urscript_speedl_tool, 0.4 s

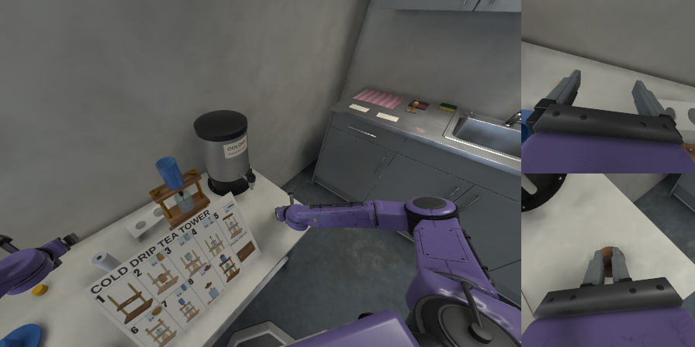R 97 693 469, -17 74 65, 97 0 25, 18. L -663 573 238, -58 64 50, 65 0 76, 94. Base. Camera 731, 0 70 71, 100 0 0

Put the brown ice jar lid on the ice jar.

speedl(in_tool([0.107, -0.086, -0.162, 0.17, 0.00, -0.18]), a=5) # right
rq_move(255) # right
speedl(in_tool([0.000, 0.000, 0.000, 0.00, 0.00, 0.00]), a=5) # left
rq_move(1) # left
set_base([0.000, 0.000, 0.000])
